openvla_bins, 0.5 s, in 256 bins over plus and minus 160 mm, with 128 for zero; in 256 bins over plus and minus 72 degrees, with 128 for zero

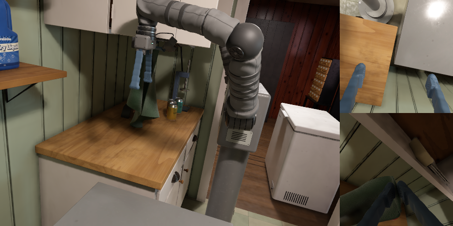R -95 -367 1281, -75 -7 65, 31 -91 26, 4. L -101 -110 859, -14 94 32, -23 28 -93, 124. Camera 579, 14 -94 -32

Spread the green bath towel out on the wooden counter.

128 128 128 128 128 128 14 126 132 122 131 138 133 255
